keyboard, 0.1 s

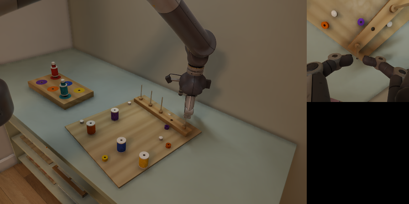R 177 495 724, 0 100 0, 14 0 99, 19, tips 0 -22 158, 30 125 157, 0 20 160, -30 125 157. Base. Camera 606, 5 53 84, 100 -8 0

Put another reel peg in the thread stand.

> f20 x5 thumb 0 4 -1 middle 0 -4 0
